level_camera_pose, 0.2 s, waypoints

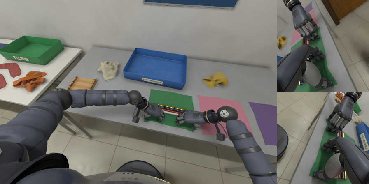R 273 633 242, -3 100 0, -94 -3 33, 66, tips 15 6 124, 21 87 126, 4 87 125, -12 87 122, -27 90 109. L 89 633 283, 3 100 -1, -99 4 11, 66, tips 15 -6 124, 21 -87 126, 4 -87 125, -13 -88 122, -28 -89 109. Base. Head 10 52. Camera 649, 0 79 61, 100 0 0
R568658310497600500406497533066t500500500i500500500m500500500r500500500l500500500 L522658321503600499401504511066t500500500i500500500m500500500r500500500l500500500 B500500500 E500500

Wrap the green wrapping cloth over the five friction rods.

R568659311496600500406497534060t501506500i500498500m500498500r500494500l500494501 L522659321503600499401504511060t500493500i500502500m500502500r500506500l500505500 B500500499
